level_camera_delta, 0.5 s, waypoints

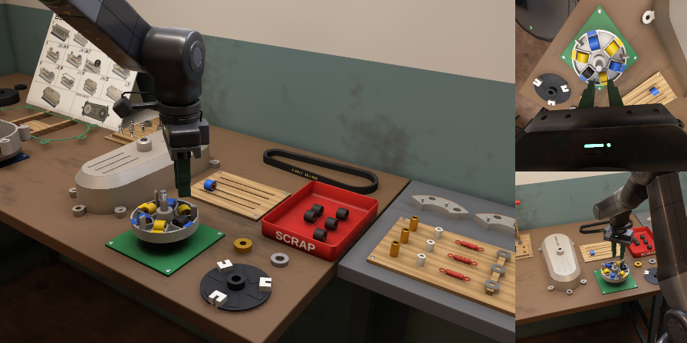R -119 390 750, 0 100 1, -28 -1 96, 23. Camera 497, 1 43 90, 100 -2 0

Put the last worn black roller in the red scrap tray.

R497499471499588500500
